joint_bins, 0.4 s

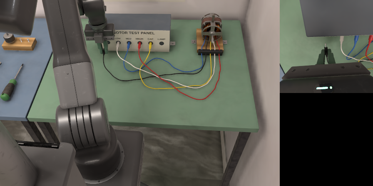R joints -17 50 89 0 41 13, 557 83 863, 0 0 -100, 8 -100 0, 10. Torso joints 497. Camera -326 -226 1699, 62 12 -77, 12 -99 -6

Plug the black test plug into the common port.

131 135 116 129 134 128 0 128
